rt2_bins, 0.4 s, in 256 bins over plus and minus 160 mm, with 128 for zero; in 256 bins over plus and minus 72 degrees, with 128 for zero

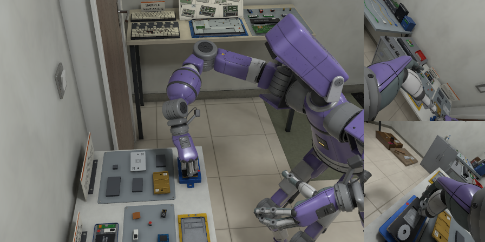R 510 -174 49, -1 0 -100, 23 97 0, 18, tips 15 29 125, 24 63 125, 6 62 125, -10 43 56. L 547 232 342, 18 -93 -31, -91 -28 31, 96, tips 15 12 123, 21 -106 124, 4 -106 125, -13 -107 122. Base. Camera 1032 613 1029, -41 -66 -63, -84 53 -1

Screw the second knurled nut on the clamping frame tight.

0 128 128 128 128 128 208 185 128 124 128 128 131 128 128 132 128 128 128 128 128 128 128 128 128 128 0 128 128 128 128 128 128 128 128 128 128 128 128 128 128 128
